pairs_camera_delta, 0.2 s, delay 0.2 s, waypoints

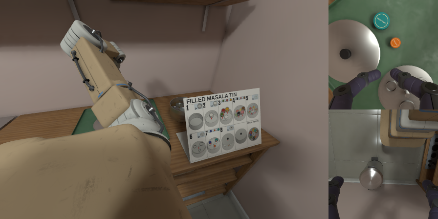R 301 437 33, 0 81 58, -26 -56 78, 126, tips 0 -74 146, 0 74 147. L -244 -40 696, 13 82 55, -27 57 -78, 14, tips 0 19 144, 0 -11 144. Base. Head 75 35. Camera 501, 0 -81 -58

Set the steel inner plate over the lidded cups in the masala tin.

R: position x=+1 y=+0 z=+0 rotation rx=+0.0 ry=+0.0 rz=-0.1 | L: position x=-53 y=+8 z=-10 rotation rx=+0.4 ry=-3.0 rz=+1.7 grip=+9 thumb thumb_x=+0 thumb_y=+1 thumb_z=+2 index index_x=+0 index_y=-9 index_z=+3 | base forward=+0 left=+0 turn_left=+0.0 | head pan=-0.2 tilt=+0.1
